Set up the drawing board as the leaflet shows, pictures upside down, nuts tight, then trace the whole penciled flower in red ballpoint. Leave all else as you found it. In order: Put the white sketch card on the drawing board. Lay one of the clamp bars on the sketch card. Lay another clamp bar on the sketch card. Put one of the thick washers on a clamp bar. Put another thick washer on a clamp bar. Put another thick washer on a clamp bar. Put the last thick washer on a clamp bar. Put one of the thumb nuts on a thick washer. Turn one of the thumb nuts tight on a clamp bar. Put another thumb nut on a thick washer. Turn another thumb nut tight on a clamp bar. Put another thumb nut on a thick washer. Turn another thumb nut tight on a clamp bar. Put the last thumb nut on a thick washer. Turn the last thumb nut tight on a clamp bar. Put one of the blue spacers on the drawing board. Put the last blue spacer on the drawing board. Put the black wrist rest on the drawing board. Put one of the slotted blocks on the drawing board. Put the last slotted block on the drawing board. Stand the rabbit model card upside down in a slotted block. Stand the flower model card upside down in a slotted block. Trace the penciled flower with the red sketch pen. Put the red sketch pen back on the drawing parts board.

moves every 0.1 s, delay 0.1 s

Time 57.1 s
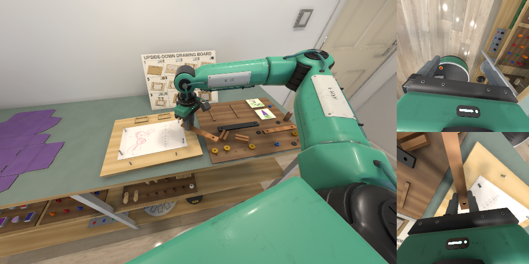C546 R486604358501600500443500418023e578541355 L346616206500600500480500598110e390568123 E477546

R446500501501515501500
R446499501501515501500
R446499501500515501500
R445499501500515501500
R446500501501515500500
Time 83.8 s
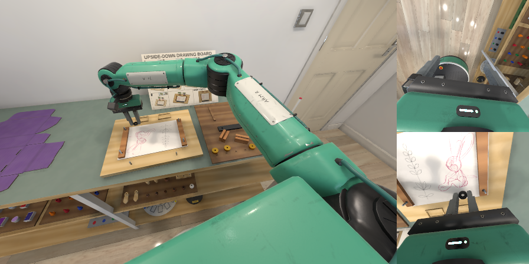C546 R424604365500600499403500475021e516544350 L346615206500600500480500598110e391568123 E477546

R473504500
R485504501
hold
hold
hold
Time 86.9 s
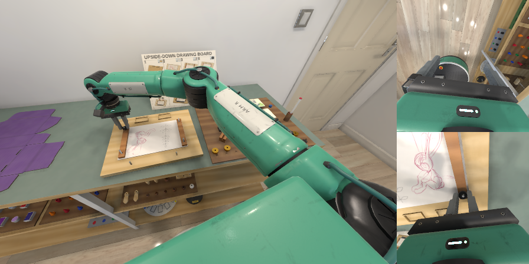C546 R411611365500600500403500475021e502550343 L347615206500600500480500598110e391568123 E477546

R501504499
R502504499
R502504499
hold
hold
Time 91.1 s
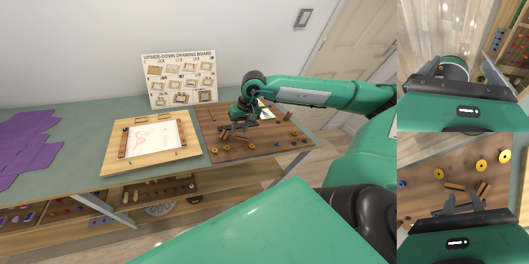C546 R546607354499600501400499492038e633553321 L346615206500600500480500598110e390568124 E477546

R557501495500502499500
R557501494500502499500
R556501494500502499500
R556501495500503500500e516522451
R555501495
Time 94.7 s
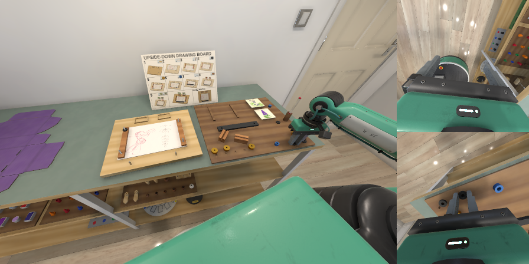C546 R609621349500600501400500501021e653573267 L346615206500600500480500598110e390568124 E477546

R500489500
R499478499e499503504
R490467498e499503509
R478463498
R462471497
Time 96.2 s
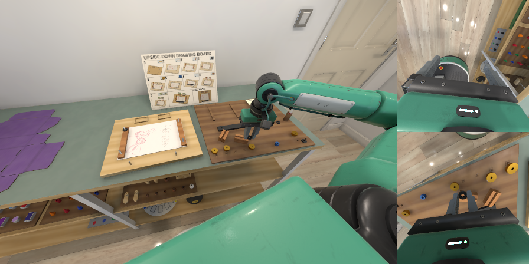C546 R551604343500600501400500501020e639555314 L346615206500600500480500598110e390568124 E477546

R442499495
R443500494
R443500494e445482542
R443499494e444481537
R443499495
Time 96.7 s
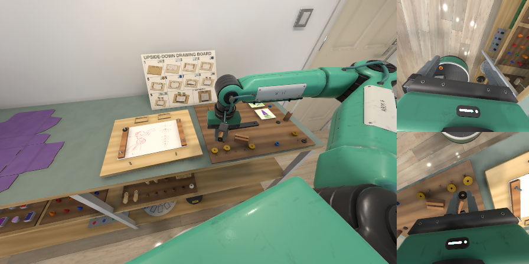C546 R521604340500600501400500501020e613544339 L346615206500600500480500598110e390568124 E477546

R443499495
R443500494
R443500494e439493520
R443499495e440494515
R443499495e439494510
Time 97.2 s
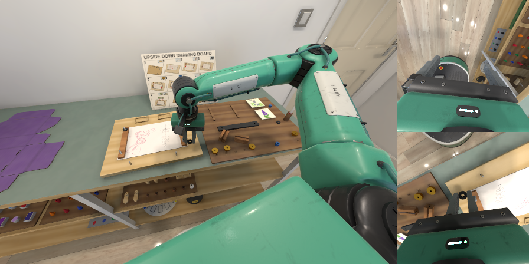C546 R487604337500600501400500501020e580538354 L346616206500600500480500598110e390568124 E477546

R444500494500500501500
R444499495
R444499495
R444499495
R444500495
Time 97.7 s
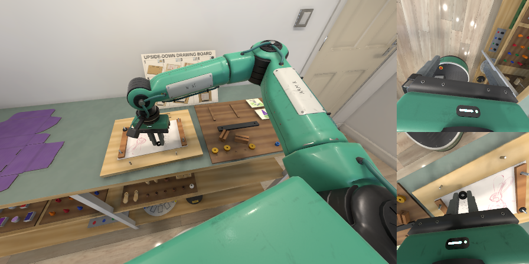C546 R457604334500600500400500501020e549537357 L346615206500600500480500598110e391568123 E477546

R445500495
R446499495
R450500496
R455501496
R466503497
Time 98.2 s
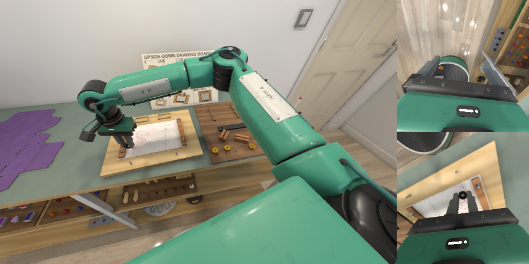C546 R428604332500600500400500501020e521539351 L346615206500600500480500598110e391568124 E477546

R477504499
R490503501
R498501500
hold
hold
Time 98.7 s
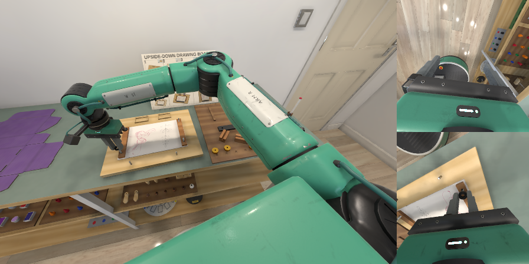C546 R420606331500600501400500501020e511541347 L347615206500600500480500598110e391568124 E477546

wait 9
R502498500
hold
hold
hold
R501500500
R502502500
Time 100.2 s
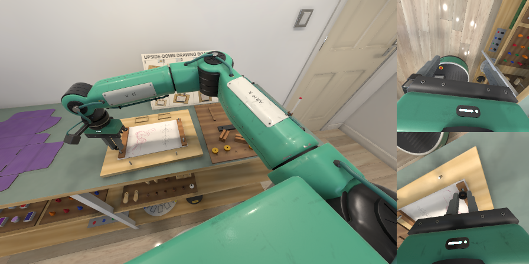C546 R420606331500600501400500501020e511541347 L346615206500600500480500598110e391568124 E477546

R502504500
R501505500
R501505500
R501505500
R502504500
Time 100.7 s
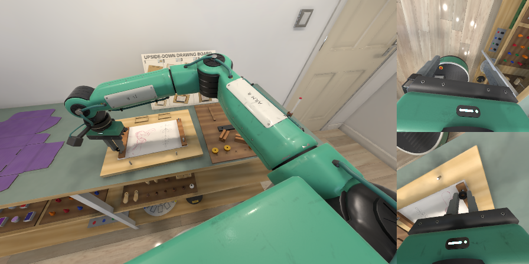C546 R420609332500600501400500501020e511542348 L346615206500600500480500598110e391568124 E477546

R502504500
R501504500
R501505500
R501505500
R502505499
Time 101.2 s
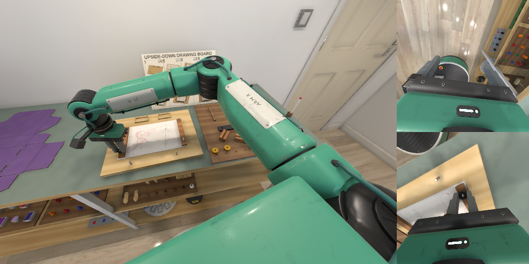C546 R420611332500600501400500501020e510544348 L346615206500600500480500598110e391568124 E477546

R502504499
R502504500
R501503500
hold
R501500500500500500500
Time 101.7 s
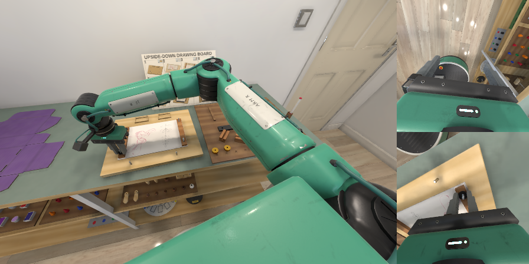C546 R420614332500600501400500501020e510545348 L346615206500600500480500598110e391568124 E477546

hold
hold
R502499500500500500512
hold
R501499499
hold
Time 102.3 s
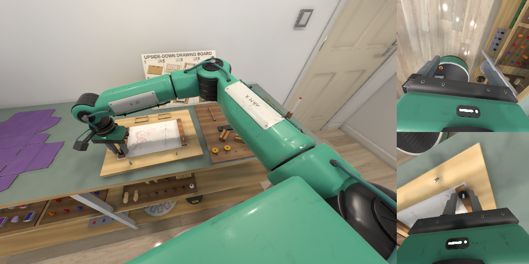C546 R420614332500600500400500501032e510546348 L346615206500600500480500598110e391568124 E477546

R501493499e498493498
R501483500
R510475502500502500497
R526473507500507500500
R542479512500511500500
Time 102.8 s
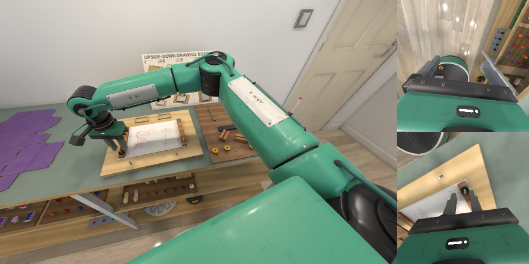C546 R423607332500600501400500503029e512541348 L347616206501600500480500598110e391568124 E477546

R552489515500514500500
R556497516500516500500
R557500516500516500500
R557501515500516500500
R557502515500516499500
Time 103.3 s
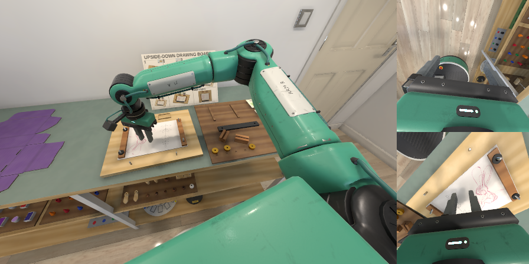C546 R450603340499600501404499530029e538536355 L346615206501600500480500598110e391568123 E477546

R557502516500515499500
R558502516500515500500
R558501516500516500500
R558501516499516499500e555501492
R556501516499516499500e554502489
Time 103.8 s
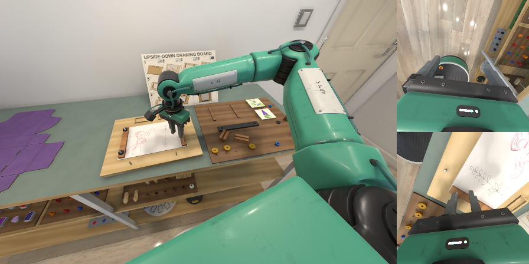C546 R479604349499600501417499556029e568536356 L346615206500600500480500598110e390568123 E477546

R556501516500516499500e553504486
R557502515500515499500e554507483
R557501515500515500500e553508479
R557501516500516500500e552509476
R557501516500516500500e550510473
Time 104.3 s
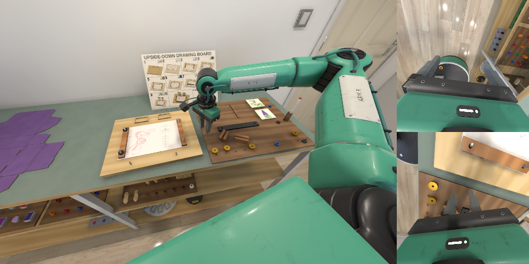C546 R509605357499600500436499577029e598539347 L346616206501600500480500598110e390568123 E477546

R557501516500516499500
R557501516500516499500
R556501516500515499500
R556502515500515500500
R556501515500516500500
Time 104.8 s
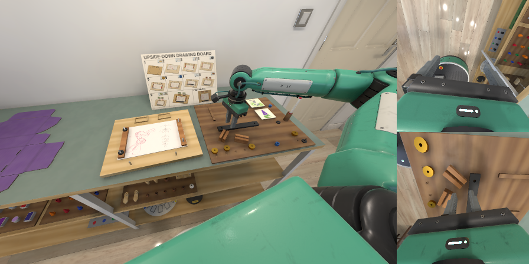C546 R539606366499600500461500592029e622546332 L346615206500600500480500598110e390568124 E477546

R557501516501516499500
R556501516501516499500
R556501516500515500500
R556501516500515500500
R556501515500516499500
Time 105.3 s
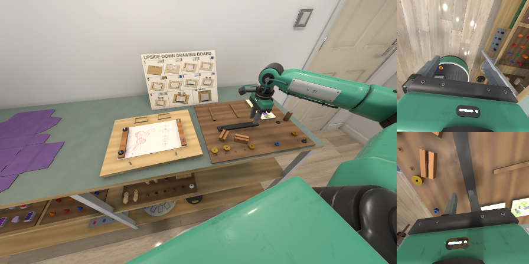C546 R569607375499600500489499599029e638555315 L346615206500600500480500598110e390568124 E477546

R555501515500516499500
R554501515500515499500
R552503514500514499500
R547504513501513500500
R538507510501511500500
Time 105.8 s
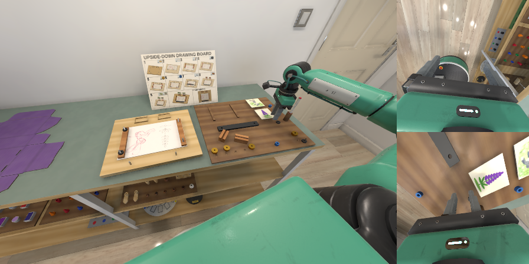C546 R597609383500600500517500599029e644559304 L346615206500600500480500598110e390568124 E477546

R526510506500507499500
R514509503500504499500
R505504501
R501501500
hold
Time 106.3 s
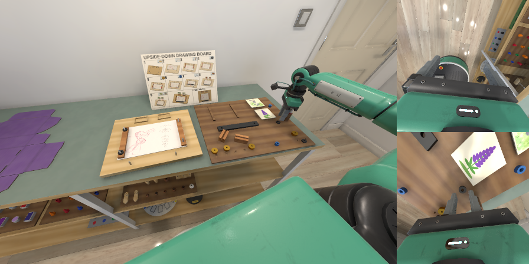C546 R607613386500600500527500596029e645560301 L346615206500600500480500598110e390568124 E477546

hold
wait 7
R499499498
hold
R499499499
hold
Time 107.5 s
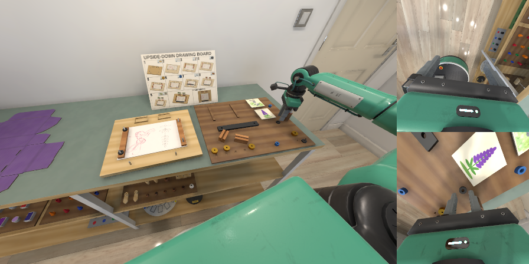C546 R607613385500600500526500596029e645560301 L346615206500600500480500598110e390568124 E477546

hold
R500509499
R501517499
R501518499
R500513499
R500507499
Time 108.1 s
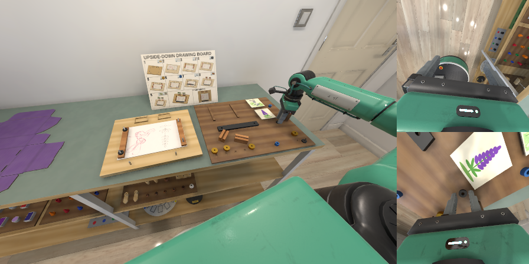C546 R607619385500600500526500596029e645561301 L346615206500600500480500598110e390568124 E477546

hold
hold
R500499499501500500471
hold
hold
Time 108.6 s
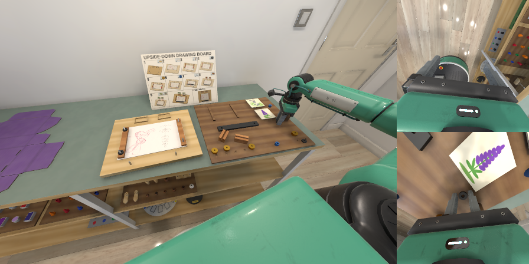C546 R606621385500600501526499596021e645561301 L346615206500600500480500598110e390568124 E477546

hold
R500497500
R500489500
R499479499
R491468498500498500500
R481463498500496500500
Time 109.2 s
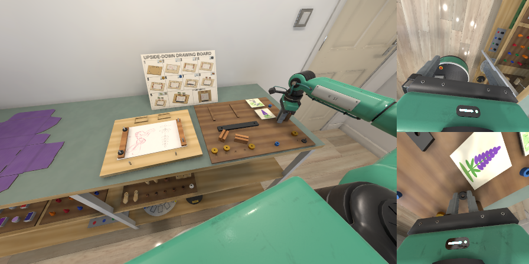C546 R606616385500600501526499596021e645561301 L346615206500600500480500598110e390568124 E477546

R466470498499492500500
R454481498499490500500
R447491498500488500500
R445497498500488500500
R445500497500488501500e482488526
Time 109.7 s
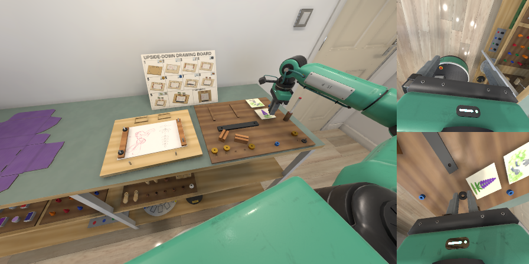C546 R588604385500600501512499599021e641557310 L346615206500600500480500598110e390568124 E477546

R445500497500487501500e480487528
R446498497500487501500
R446500497500488500500
R446500498500488500500
R446499498500488501500
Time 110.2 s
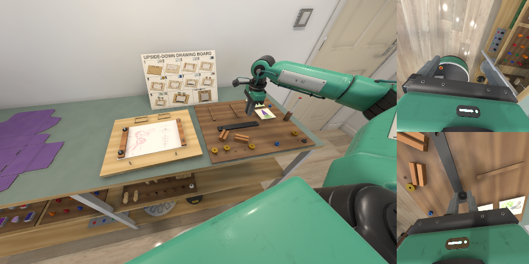C546 R558604384500600501489499599021e630552325 L346615206500600500480500598110e390568124 E477546

R446499497500488501500
R446499497500488501500e464490529
R445499497500487500500
R446499498501487500500
R446500497501488501500
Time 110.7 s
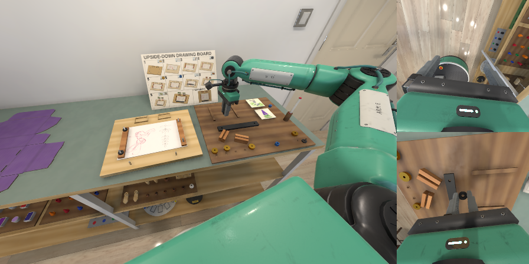C546 R529604383500600500467500594021e611547341 L346615206500600500480500598110e390568124 E477546

R446499498500488501500
R446499497500488500500
R446500497500488500500e451494519
R447499498500488501500
R449499498500488501500
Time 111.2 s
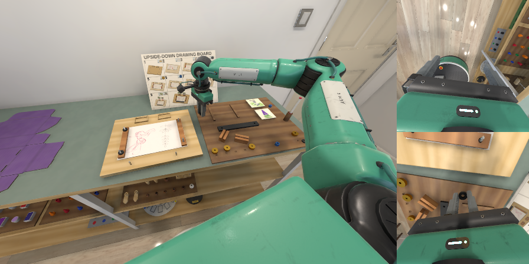C546 R500604382500600500446500584021e587545353 L346615206500600500480500598110e390568123 E477546

R453501497501489501500
R457502498501490501500
R469503498500492501500
R480505499500495500500
R491503500
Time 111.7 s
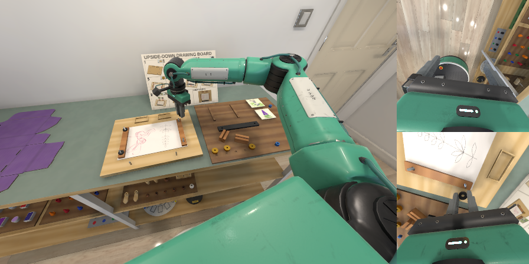C546 R477605381500600500432500573021e566545358 L346616206500600500480500598110e391568123 E477546

hold
R501499499
hold
hold
hold
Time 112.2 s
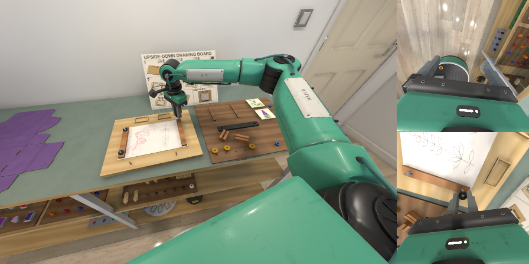C546 R473606381500600501430500571021e563546358 L346615206500600500480500598110e391568123 E477546

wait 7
R503499500
hold
hold
hold
hold
R501501500
R502504500
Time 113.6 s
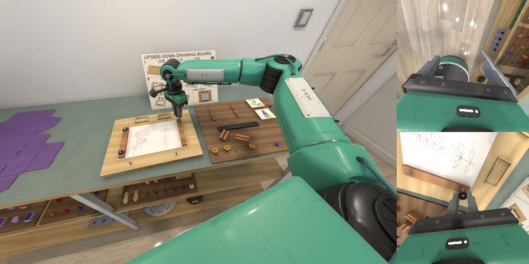C546 R474606381500600501430500571021e564546358 L346616206500600500480500598110e391568123 E477546

R502505499
R502505499
R502505499
R501505500
R501505500
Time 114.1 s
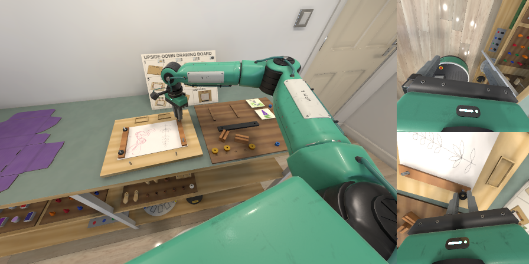C546 R474609381500600501430500571021e564547358 L346616206500600500480500598110e391568123 E477546

R501505499
R502505500
R502505500
R502505500
R502505500
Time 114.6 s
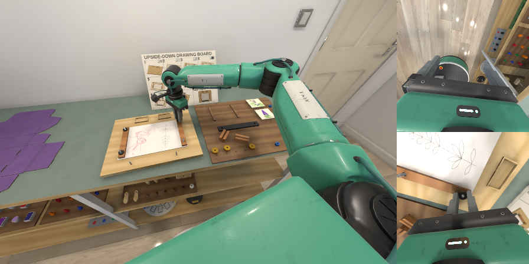C546 R474612381500600501430499571021e564548359 L346616206501600500480500598110e391568123 E477546

R501498500
R502496500
hold
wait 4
R501500500
R501500499
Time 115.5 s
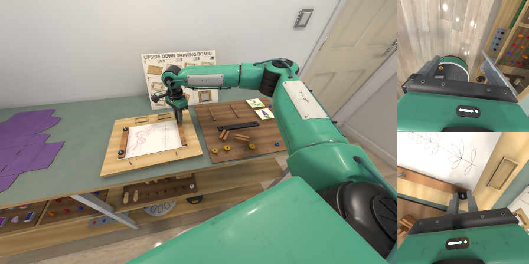C546 R474612381500600500430500571021e564549359 L346616206500600500480500598110e391568123 E477546

R501502499
R501504499
R501505499
R501504499
hold
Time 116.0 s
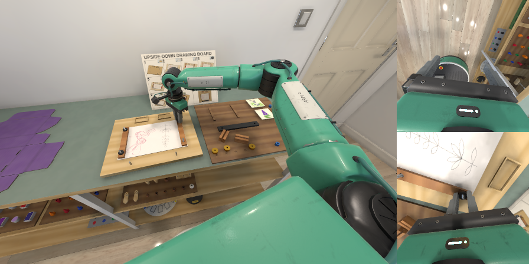C546 R474614381500600501430500571021e563550359 L346616206500600500480500598110e391568123 E477546

R501499499
hold
R501499500
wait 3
R501499499500500500512
hold
hold
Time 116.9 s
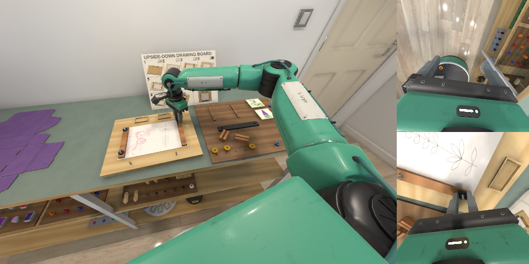C546 R474614381500600500430500571021e563550359 L346615206500600500480500598110e391568123 E477546

R501499500
hold
hold
hold
R501490499
R503480499500499501506
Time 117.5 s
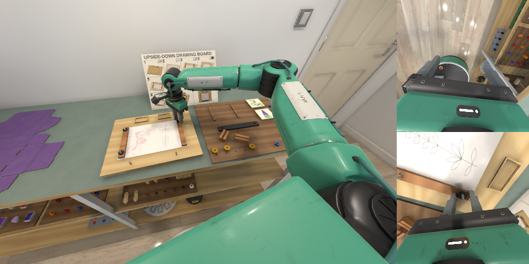C546 R474614381500600500430500571033e563550359 L346615206500600500480500598110e391568123 E477546

R515474497
R531475494500500500500
R545482492
R553493490
R556499489
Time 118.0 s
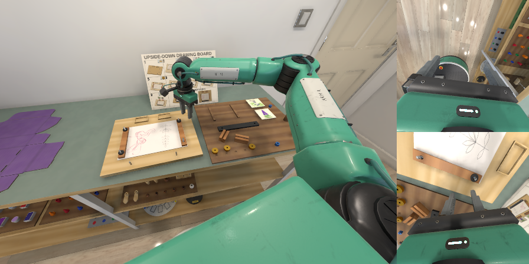C546 R488603378500600501430499571039e575545356 L346615206501600500480500598110e391568123 E477546

R557501489
R556502489
R557502489e549503476
R557502489
R556501489
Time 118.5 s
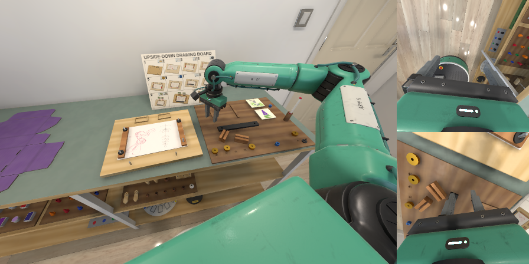C546 R517604373499600501430499571039e603547346 L346615206501600500480500598110e390568123 E477546

R556502489
R556502489
R556502489
R556502489
R556502488
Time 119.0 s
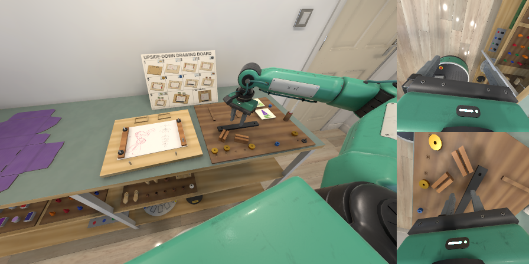C546 R547605367499600501430499571039e628553328 L346615206500600500480500598110e390568124 E477546

R556501488
R556501489
R556502489
R555502489
R555502489
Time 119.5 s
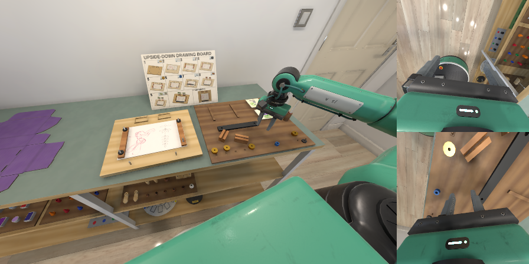C546 R576607361499600500430499571039e645559303 L346615206500600500480500598110e390568124 E477546

R556501488e515516453
R555501488
R554502489
R553503490
R549504490
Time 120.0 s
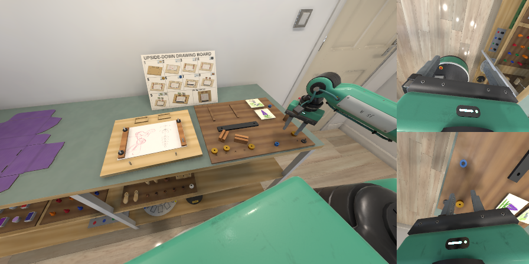C546 R602608356499600501430499571039e652567279 L346616206500600500480500598110e390568124 E477546

R543506491e503508472
R532510493e502508478
R519512496
R509508498
hold
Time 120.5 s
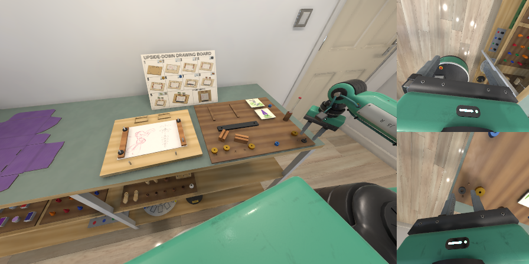C546 R622612352499600500430499571039e654570266 L346615206500600500480500598110e389568124 E477546

hold
hold
hold
hold
R500500500
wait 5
R499499500
hold
hold
hold
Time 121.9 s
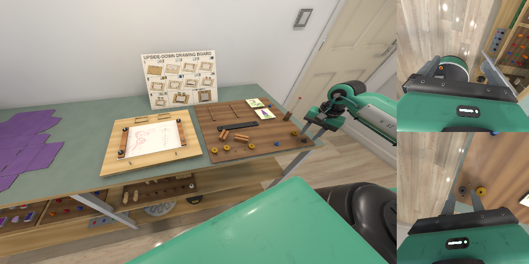C546 R623613352500600500430500571039e654570266 L346615206500600500480500598110e390568124 E477546

R499509499
R499518499
R500518499
R501513499
R500507499
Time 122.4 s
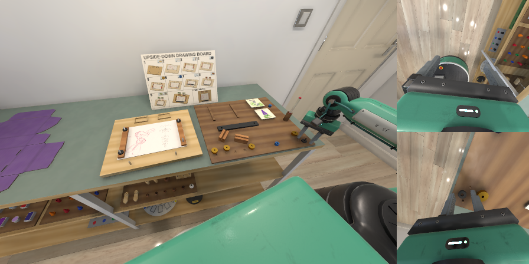C546 R622619352500600500430500571039e654569265 L346615206500600500480500598110e390568124 E477546

hold
hold
R500499500501500500462
hold
hold
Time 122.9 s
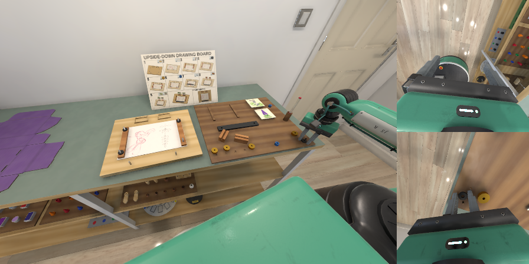C546 R622621352500600501430499571022e654569265 L346615206500600500480500598110e390568124 E477546

hold
R500498500
R500490500e500503500
R498479500e499504504
R489468499e499500509
R478463499499499500500e500497513
